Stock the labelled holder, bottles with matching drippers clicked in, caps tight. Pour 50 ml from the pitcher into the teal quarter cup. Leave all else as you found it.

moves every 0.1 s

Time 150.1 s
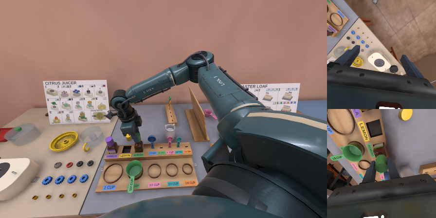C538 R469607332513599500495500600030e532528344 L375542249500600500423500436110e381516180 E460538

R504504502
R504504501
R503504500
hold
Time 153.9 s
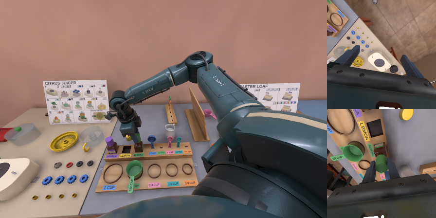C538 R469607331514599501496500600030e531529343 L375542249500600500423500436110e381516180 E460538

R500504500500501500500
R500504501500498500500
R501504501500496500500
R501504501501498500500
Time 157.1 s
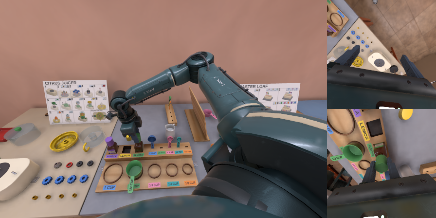C538 R469607331514599501496499600030e532529344 L375542249500600500423500436110e381516180 E460538

R501504499500499499500
R500504500499496499500
hold
R500504499500501500500
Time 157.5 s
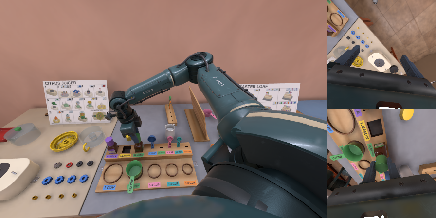C538 R469607331514599501494500600030e531529343 L375542249500600500423500436110e381516180 E460538

R499504499500504500500
R498504500
R499504501500499500500
R499504501500496500500
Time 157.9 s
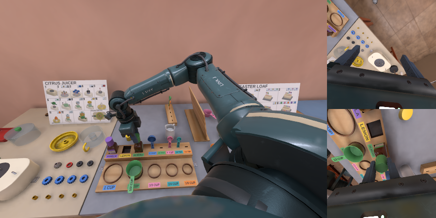C538 R469607331514599501496499600030e531529343 L375542249500600500423500436110e381516180 E460538

R500504502
R501504501500500500500
R501504501500503500500
R500504502500504500500
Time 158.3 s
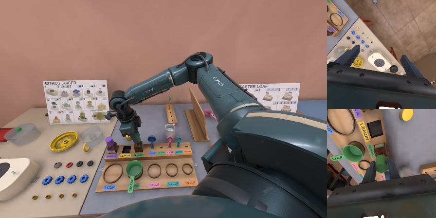C538 R469607332514599501495500600030e531529344 L375542249500600500423500436110e381516180 E460538

R500503503500501500500
R501504503501497500500
R502504503
hold
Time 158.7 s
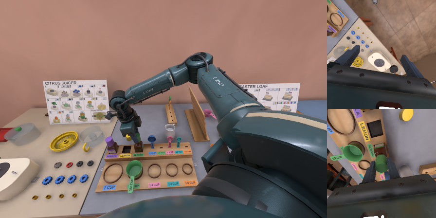C538 R469607332514599501494500600030e531529344 L375542249500600500423500436110e381516180 E460538

R502503504501502500500
R502503504501504500500
R502504504501502499500
R502504502501498499500
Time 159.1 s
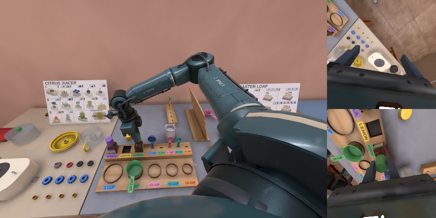C538 R469607332514599500497500600030e532529344 L375542249500600500423500436110e381516180 E460538

R502504502501496500500
R503504502501498500500
R503504501501502499500
R503504501501504499500
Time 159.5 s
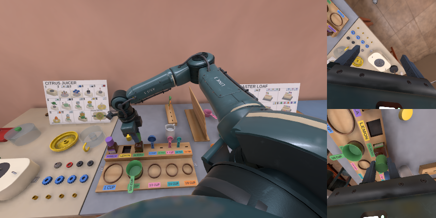C538 R470607332513599501495500600030e532529344 L375542249500600500423500436110e381516180 E460538

R502504501
R502504501
hold
hold
hold
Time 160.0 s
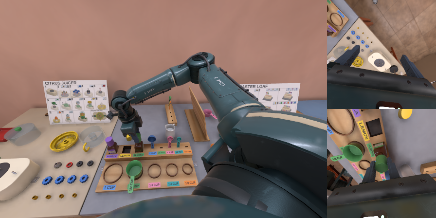C538 R470607332513599501497499600030e533529344 L375542249500600500423500436110e381516180 E460538

R501503501500499498500
R500502501500497498500
R500503501501497498500
R500505501
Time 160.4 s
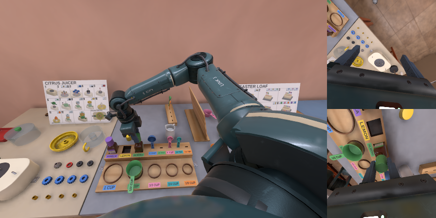C538 R469607331515599502494499600030e531529344 L375542249500600500423500436110e381516180 E460538

R501506501
R500500501500500500500
R501500501
hold
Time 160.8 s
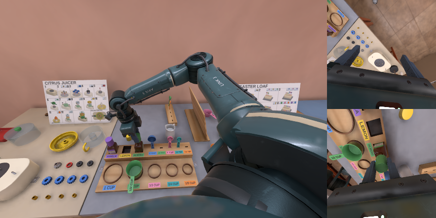C538 R469607331515599501494500600030e531529343 L375542249500600500423500436110e382516180 E460538

hold
hold
hold
R500494500
R501488500
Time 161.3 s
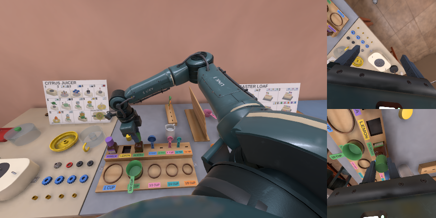C538 R470605331515599502494499600030e531529343 L375542249500600500423500436110e381516180 E460538

R503484500500501500500
R506486500
R505491500500501500500
hold
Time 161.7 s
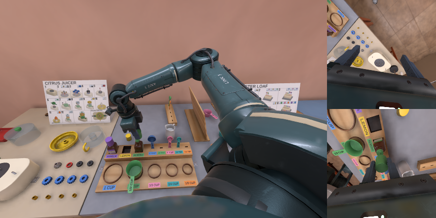C538 R471601331515599502495499600030e534526343 L375542249500600500423500436110e381516180 E460538

hold
hold
R499501499
R497503499
R496504499
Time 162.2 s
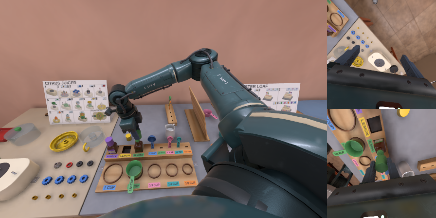C538 R471601331515599501495499600030e534527343 L375542249500600500423500436110e381516180 E460538

R496505500500500501500
R496505500
R497505499
R498505499
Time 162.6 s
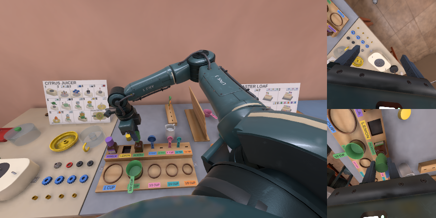C538 R469603331514599502495499600030e532528343 L375542249500600500423500436110e381516180 E460538

R499505500
R500506500
R500506500
R500506500
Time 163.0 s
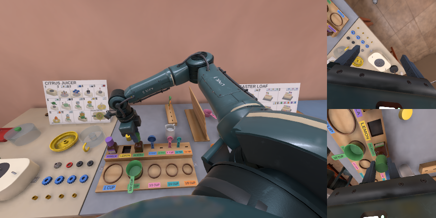C538 R469606331514599501495499600030e531529343 L375542249500600500423500436110e381516180 E460538

R500505500
R500505500
R500504500
R500503500
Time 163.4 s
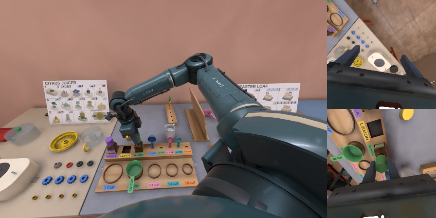C538 R469608331514599502495499600030e531530343 L375542249500600500423500436110e381516180 E460538

R500503500
R500504500
R500505500
R500505500
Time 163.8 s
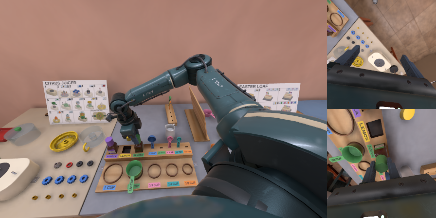C538 R469609331514599502495499600030e531531344 L375542249500600500423500436110e381516180 E460538

R500505500
R500500500
hold
hold
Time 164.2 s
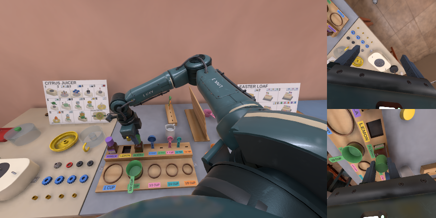C538 R469609331514599501495499600030e531531344 L375542249500600500423500436110e381516180 E460538

hold
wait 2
R500500500500500500516
hold
hold
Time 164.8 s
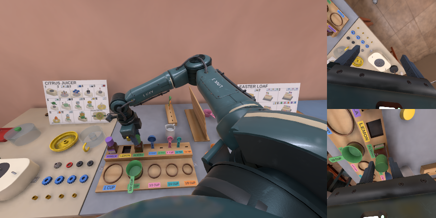C538 R469609331515599501495499600043e531531344 L375542249500600500423500436110e381516180 E460538

hold
R499495500
R498483500
R498476500500493501500
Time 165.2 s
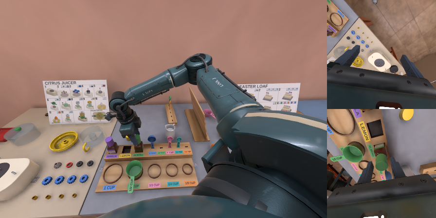C538 R469606331514599502495499600046e531530343 L375542249500600500423500436110e381516180 E460538

R499484500500476502500
R499494501499462502500
R500499502499455502500
R500499502499453502500e506499500
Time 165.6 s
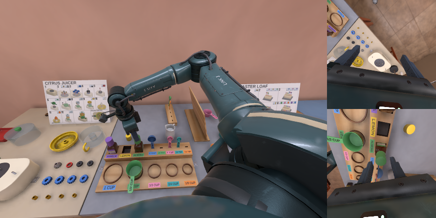C538 R468602331510599507449499586046e534528344 L375542249500600500423500436110e381516180 E460538

R500500500498453502500
R499500500498454502500
R500501500498453501500
R500500500498453501500
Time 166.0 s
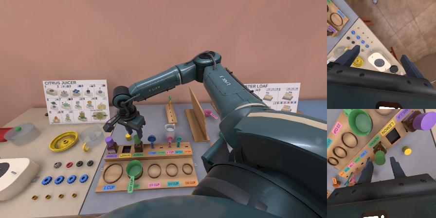C538 R468602332502600508406499534046e538529344 L375542249500600500423500436110e381516180 E460538

R500500499497453501500e507500500
R500500500498453500500
R500500500498453500500
R501500499498453499500
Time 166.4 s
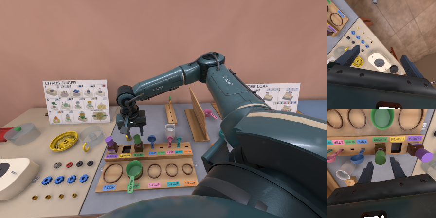C538 R468602331498600505406500466046e541530344 L375542249500600500423500436110e381516180 E460538

R501500499498454499500
R501500500498454499500
R501500500499453498500e498500500
R501504500499458498500
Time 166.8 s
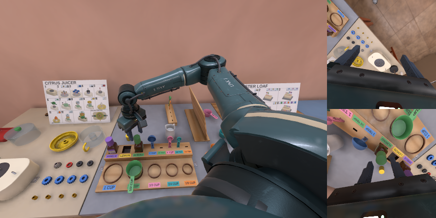C538 R469602331498600501449500414046e542531344 L375542249500600500423500436110e381516180 E460538

R500511499499469499500
R500516499500480499500
R500517500
R500513500500498500500
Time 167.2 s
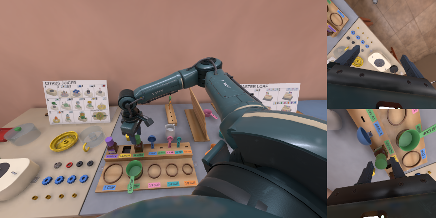C538 R469608331500600500479500402046e540534345 L375542249500600500423500436110e381516180 E460538

R500507500
hold
hold
R500500500500500500460
